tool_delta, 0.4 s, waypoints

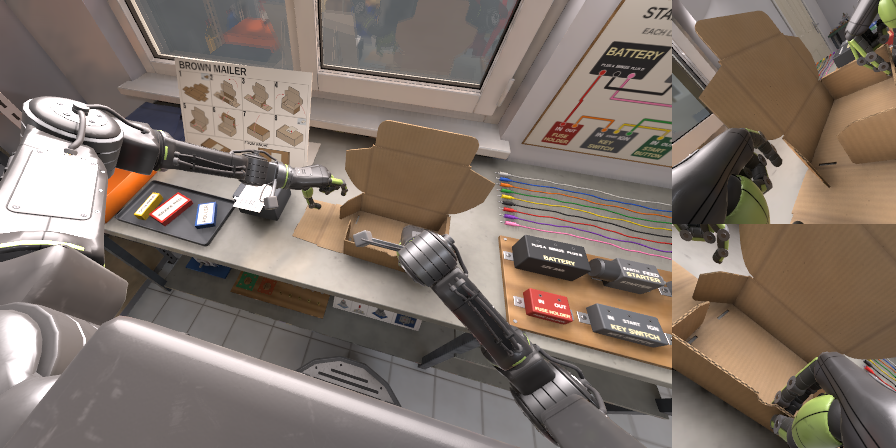R 155 532 280, 0 100 -1, 33 1 94, 0, tips 14 40 124, 22 52 126, 5 52 124, -10 40 63, -21 39 57. L -13 538 465, 43 90 5, -87 43 -24, 42, tips 15 -8 117, 15 -86 118, 6 -44 74, -10 -40 66, -21 -39 60. Base. Head 16 54. Camera 593, 0 81 58, 100 0 0

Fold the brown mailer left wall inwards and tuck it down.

R500500500500500500500t506535480i495477489m500485491r500500495l500500496 L520505518499514511501t499500500i500500500m500500499r500500499l500500500 B500500500
